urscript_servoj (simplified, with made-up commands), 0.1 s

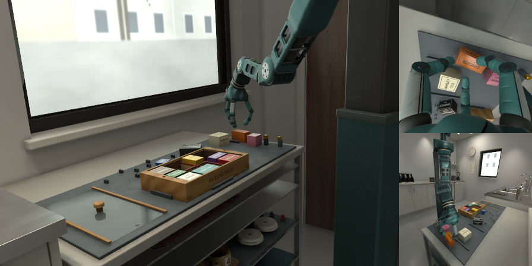R joints 12 42 57 16 -62 156, 657 -93 86, 0 0 -100, -99 -17 0, 51, tips 0 -34 152, 29 17 152, -29 17 153. Torso joints 707. Base. Camera -572 655 381, 88 -41 -22, -43 -90 -6
servoj([0.2051, 0.7343, 0.9895, 0.2736, -1.0787, 2.7150])
rq_move(168)
set_thumb([0.000, -0.034, 0.152])
set_index([0.029, 0.017, 0.152])
set_middle([-0.029, 0.017, 0.153])
set_torso([0.707])
set_base([0.000, 0.000, 0.0000])

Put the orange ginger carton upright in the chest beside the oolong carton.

servoj([0.2050, 0.7393, 0.9717, 0.2755, -1.0666, 2.7108])
rq_move(167)
set_index([0.028, 0.017, 0.152])
set_base([0.000, 0.000, 0.0003])
